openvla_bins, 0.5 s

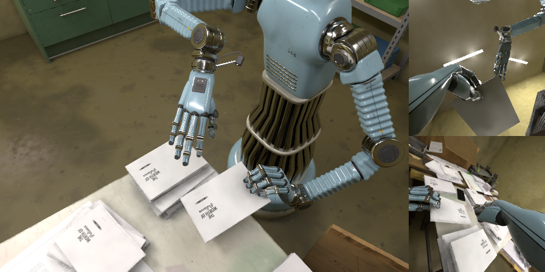R -6 -15 856, 2 59 81, -22 79 -57, 50, tips 51 125 83, 25 165 123, 4 218 91, -19 206 88, -43 176 76. L 129 136 873, -96 24 -15, 4 63 78, 0, tips 17 -80 126, 25 -97 127, 7 -96 127, -11 -94 122, -27 -95 106. Camera 863, 0 -63 -77

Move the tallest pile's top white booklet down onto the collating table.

154 144 137 120 104 104 118 128 128 128 128 128 128 128 128 128 128 128 128 128 128 128 151 189 151 134 144 119 0 128 128 128 128 128 128 128 128 128 128 128 128 128 128 128
